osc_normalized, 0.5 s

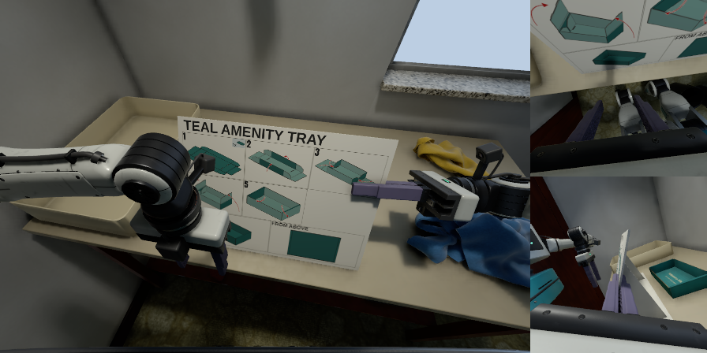R 400 -183 178, 13 99 -7, 85 -15 -50, 3. L 282 122 87, -7 1 -100, -17 -99 0, 70. Base. Head 0 50. Camera 147 0 519, 64 0 -77, 0 -100 0

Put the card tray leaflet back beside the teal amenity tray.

[0.000, -0.006, 0.000, 0.006, -0.004, -0.003, 0.38, 0.000, 0.000, 0.000, 0.000, 0.000, 0.000, -0.09, 0.000, 0.000, 0.000, 0.000, 0.000]
